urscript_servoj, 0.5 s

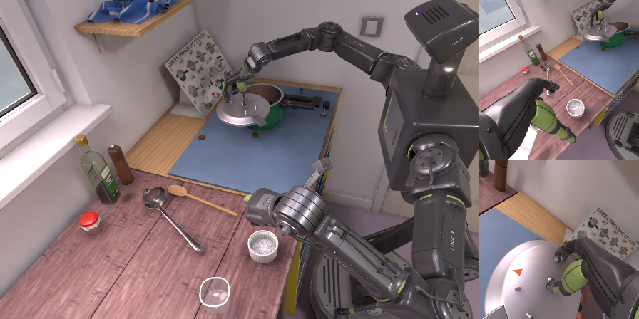R joints 104 44 -99 87 67 -72 62, 616 -259 200, 1 0 -100, 96 -26 1, 56, tips 15 9 125, 25 80 125, 5 78 125, -10 43 56, -22 42 51. L joints 51 76 -18 100 110 -90 1, 404 351 281, -17 -30 -94, -86 50 -1, 96, tips 15 12 123, 23 -106 124, 6 -106 125, -10 -40 66, -21 -39 60. Torso joints 450. Base. Camera 364 814 877, 17 -72 -67, -98 -17 -7
servoj([1.8121, 0.7727, -1.7206, 1.5108, 1.1753, -1.2581, 1.0758]) # right
rq_move(107) # right
set_thumb([0.015, 0.009, 0.125]) # right
set_index([0.025, 0.080, 0.125]) # right
set_middle([0.005, 0.078, 0.125]) # right
set_ring([-0.010, 0.043, 0.056]) # right
set_little([-0.022, 0.042, 0.051]) # right
servoj([0.8897, 1.3335, -0.3056, 1.7519, 1.9266, -1.5629, 0.0222]) # left
rq_move(0) # left
set_thumb([0.015, 0.012, 0.123]) # left
set_index([0.023, -0.106, 0.124]) # left
set_middle([0.006, -0.106, 0.125]) # left
set_ring([-0.010, -0.040, 0.066]) # left
set_little([-0.021, -0.039, 0.060]) # left
set_torso([0.450])
set_base([0.000, 0.000, 0.0000])

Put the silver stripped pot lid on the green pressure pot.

servoj([1.7599, 0.9819, -1.6076, 1.4958, 1.4928, -1.0709, 0.2935]) # right
rq_move(147) # right
set_thumb([0.017, 0.038, 0.119]) # right
set_index([0.022, 0.063, 0.122]) # right
set_middle([0.006, 0.066, 0.122]) # right
set_little([-0.021, 0.041, 0.051]) # right
set_middle([0.005, -0.106, 0.125]) # left
